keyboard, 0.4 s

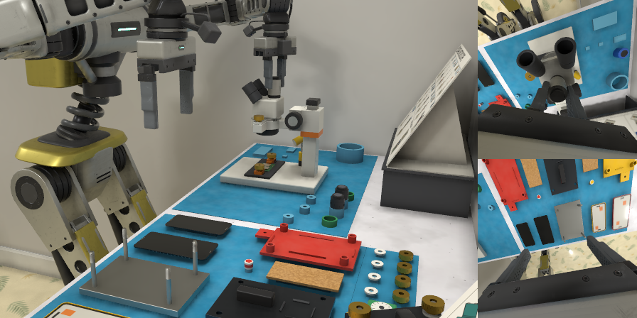R -111 174 815, 0 100 0, -36 0 -93, 110. L 97 203 1339, 1 100 -1, 77 0 64, 32. Base. Camera 1211, 0 30 96, 100 -1 0

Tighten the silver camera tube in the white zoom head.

L> q1 z11
